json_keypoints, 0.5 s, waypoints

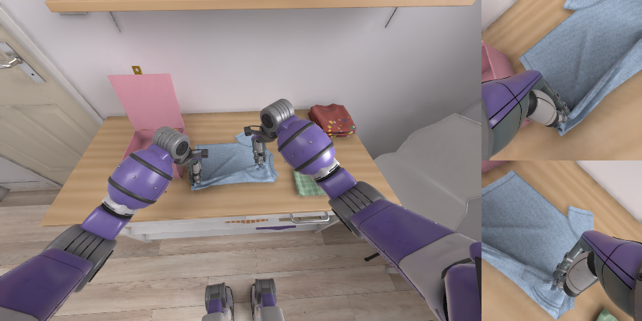R 501 -103 806, -42 0 -91, 90 14 -42, 0, tips 15 35 122, 21 46 124, 5 44 124, -13 47 122. L 454 127 771, -45 0 -89, -89 6 45, 0, tips 12 -44 124, 21 -49 125, 2 -50 127, -12 -47 121. Base. Head -5 55. Camera 156 -6 1308, 57 -5 -82, -9 -100 0
{"right": {"points": [551.4, -102.8, 914.6, 491.6, -104.0, 810.1, 509.6, -101.3, 801.7], "thumb": [14.6, 35.3, 122.5], "index": [21.4, 46.4, 124.4], "middle": [4.7, 43.9, 123.6], "ring": [-12.6, 47.0, 121.7]}, "left": {"points": [507.4, 127.3, 878.0, 444.7, 128.1, 775.2, 462.5, 126.8, 766.3], "thumb": [12.3, -44.0, 123.9], "index": [21.3, -48.9, 125.2], "middle": [2.3, -50.3, 126.9], "ring": [-12.3, -46.9, 121.3]}, "base": [0.0, 0.0, 0.000], "head": [-0.086, 0.961]}

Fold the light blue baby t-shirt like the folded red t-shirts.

{"right": {"points": [578.9, -103.7, 888.9, 513.4, -104.5, 788.0, 530.8, -101.8, 778.6], "thumb": [20.7, 71.0, 103.6], "index": [17.3, 23.3, 111.1], "middle": [5.2, 34.0, 117.5], "ring": [-12.5, 46.4, 121.7]}, "left": {"points": [523.4, 126.8, 869.7, 450.6, 128.4, 773.8, 467.5, 127.2, 763.1], "thumb": [21.3, -84.0, 98.8], "index": [17.6, -24.1, 111.2], "middle": [5.9, -34.2, 117.4], "ring": [-12.0, -47.1, 121.2]}, "base": [0.0, -0.1, 0.000]}
